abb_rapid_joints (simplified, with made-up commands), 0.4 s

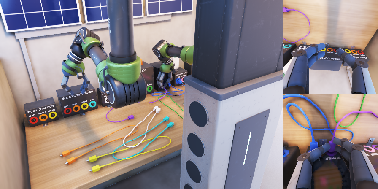R joints -4 11 75 -30 -81 -90, 548 -219 43, 4 17 -98, -15 97 17, 7, tips 0 -9 141, 12 14 146, -12 15 148. L joints 1 -5 115 -40 -97 -97, 457 297 182, 17 0 -98, 0 100 0, 29, tips 0 24 146, 12 -22 147, -12 -22 147. Torso joints 734. Base. Camera -451 439 584, 80 -41 -45, -47 -88 -4
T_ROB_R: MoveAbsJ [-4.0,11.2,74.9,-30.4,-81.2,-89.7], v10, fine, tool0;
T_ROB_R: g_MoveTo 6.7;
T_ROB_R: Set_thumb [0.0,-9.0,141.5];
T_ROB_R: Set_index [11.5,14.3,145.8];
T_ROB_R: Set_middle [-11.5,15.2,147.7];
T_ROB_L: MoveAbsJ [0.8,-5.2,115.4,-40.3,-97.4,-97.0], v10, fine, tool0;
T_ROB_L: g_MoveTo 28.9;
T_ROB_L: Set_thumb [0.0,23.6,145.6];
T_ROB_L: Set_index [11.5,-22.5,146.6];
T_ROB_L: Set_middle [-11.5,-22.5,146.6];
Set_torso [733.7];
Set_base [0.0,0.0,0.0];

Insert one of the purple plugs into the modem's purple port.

T_ROB_R: MoveAbsJ [-4.2,10.0,76.4,-30.4,-81.6,-89.6], v20, fine, tool0;
T_ROB_R: g_MoveTo 0.0;
T_ROB_R: Set_thumb [0.0,24.4,117.7];
T_ROB_R: Set_index [11.5,-17.5,128.6];
T_ROB_R: Set_middle [-11.5,-21.7,126.2];
T_ROB_L: MoveAbsJ [0.8,-5.4,115.8,-40.3,-97.4,-97.0], v10, fine, tool0;
T_ROB_L: g_MoveTo 29.4;
T_ROB_L: Set_thumb [0.0,23.8,145.7];
T_ROB_L: Set_index [11.5,-23.1,146.6];
T_ROB_L: Set_middle [-11.5,-23.1,146.6];
